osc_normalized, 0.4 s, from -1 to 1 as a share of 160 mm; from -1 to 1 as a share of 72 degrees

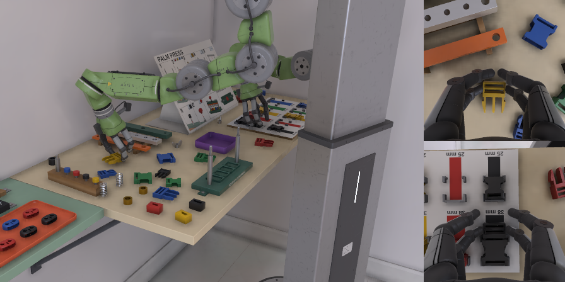R 392 -203 31, -35 -14 -93, -38 93 0, 48, tips 18 -33 147, 18 32 147, -18 27 146, -18 -28 146. L 438 362 28, 3 -37 -93, -100 -7 0, 3, tips 18 12 142, 18 -7 140, -18 -27 146, -18 27 146. Base. Camera -838 1125 657, 69 -62 -37, -65 -76 4

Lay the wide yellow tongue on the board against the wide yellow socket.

[0.003, 0.002, 0.010, 0.000, 0.000, 0.000, -0.07, 0.000, -0.020, 0.000, 0.000, 0.021, 0.000, 0.000, 0.092, 0.016, 0.000, -0.091, 0.015, -0.024, -0.104, 0.305, 0.002, 0.000, -0.046, 0.49, 0.000, 0.121, 0.054, 0.000, -0.179, 0.085, 0.000, -0.169, 0.083, 0.000, 0.168, 0.083, 0.000, 0.000, 0.000]
